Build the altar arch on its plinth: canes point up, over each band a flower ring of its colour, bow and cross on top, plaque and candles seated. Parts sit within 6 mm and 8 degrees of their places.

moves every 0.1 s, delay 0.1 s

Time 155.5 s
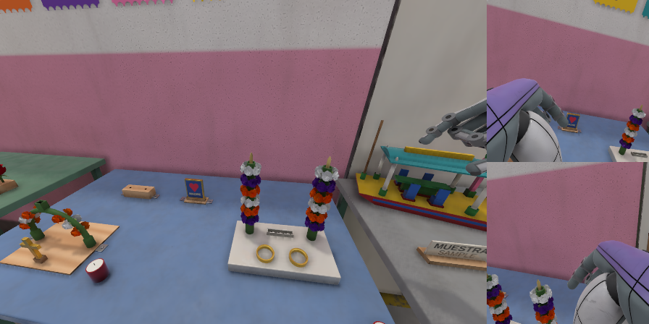C526 R577524305433572519510483598042t515508624i515585625m507544574r490540566e624535212 L402524267574562524514521403042t515492624i515414625m507456574r490459566e388536170 E494526

R519488450503508508500
R517492455503507506500
R514495462503506505500
R509498475502504504500
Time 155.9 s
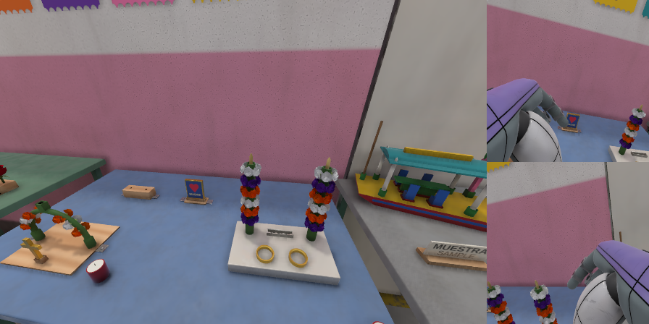C526 R584520286429564531523479595042t515508624i515585625m507544574r490540566e617542190 L402525267574562524514521403042t515492624i515414625m507456574r490459566e388536170 E494526

R504500490
hold
R501500501
hold
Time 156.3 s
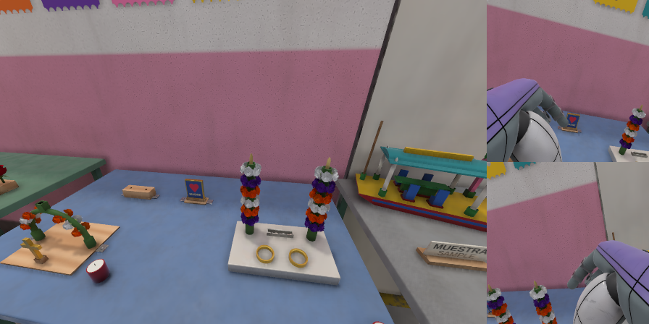C526 R585520283429562532525479595042t515508624i515585625m507544574r490540566e615544187 L402525267574562524514521403042t515492624i515414625m507456574r490459566e388536170 E494526

B500501499
B500505494
B500510486
B500515478
